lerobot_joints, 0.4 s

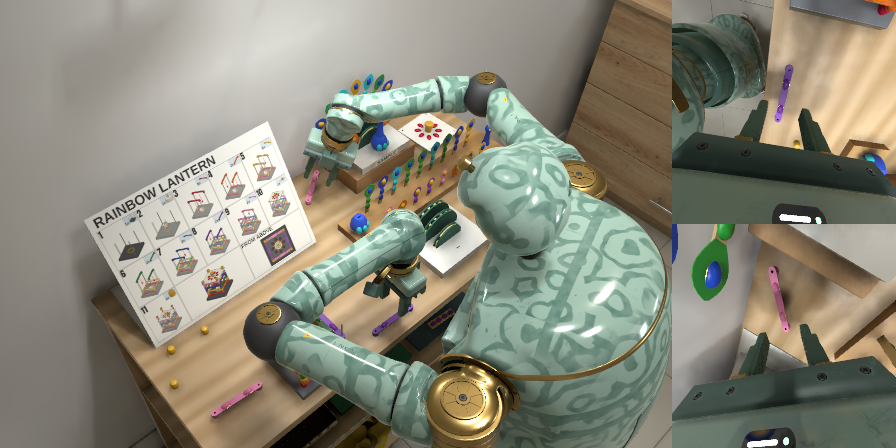R joints 103 44 -96 85 -119 78 -91, 645 -254 78, 29 11 -95, -89 -34 -31, 44. L joints 97 6 -91 118 120 -112 38, 332 -33 77, 0 0 -100, 94 -35 0, 44. Torso joints 220. Base. Camera 55 659 1166, 33 -56 -76, -86 -51 0
{"right_j1.pos": 102.6, "right_j2.pos": 44.4, "right_j3.pos": -96.2, "right_j4.pos": 84.8, "right_j5.pos": -118.7, "right_j6.pos": 77.9, "right_j7.pos": -90.6, "right_grip.pos": 40, "left_j1.pos": 97.2, "left_j2.pos": 5.7, "left_j3.pos": -91.2, "left_j4.pos": 118.4, "left_j5.pos": 120.0, "left_j6.pos": -111.7, "left_j7.pos": 38.4, "left_grip.pos": 40, "t1.pos": 220.0, "forward.pos": 0.0, "left.pos": 0.0, "turn_left.pos": 0.0}

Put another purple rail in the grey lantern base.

{"right_j1.pos": 102.7, "right_j2.pos": 44.4, "right_j3.pos": -96.2, "right_j4.pos": 84.8, "right_j5.pos": -118.7, "right_j6.pos": 78.0, "right_j7.pos": -90.6, "right_grip.pos": 40, "left_j1.pos": 92.3, "left_j2.pos": 7.0, "left_j3.pos": -94.1, "left_j4.pos": 117.8, "left_j5.pos": 113.3, "left_j6.pos": -110.4, "left_j7.pos": 36.7, "left_grip.pos": 24, "t1.pos": 219.9, "forward.pos": 0.0, "left.pos": 0.1, "turn_left.pos": 0.0}
